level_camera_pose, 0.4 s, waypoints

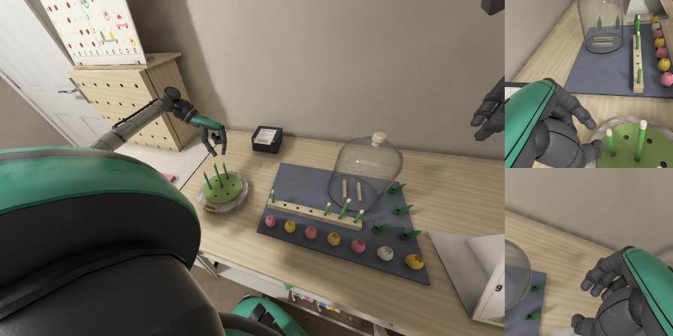R 375 184 253, 0 100 0, 67 0 75, 30, tips 15 24 125, 21 69 126, 4 70 125, -12 70 122, -28 72 109. L -151 353 455, 13 89 -44, -99 7 -15, 5, tips 15 -32 124, 16 -61 126, 6 -43 69, -10 -41 63, -21 -39 58. Base. Head 42 38. Camera 501, -7 70 72, 100 10 0
R594546313500600500567500575030t500500500i500500500m500500500r500500500l500500500 L462588364513589456401507485005t500500500i500500500m500500500r500500500l500500500 B500500500 E500500

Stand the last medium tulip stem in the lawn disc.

Rm500499500 L462585363513589455401507486005m500500503r500501503l500500501
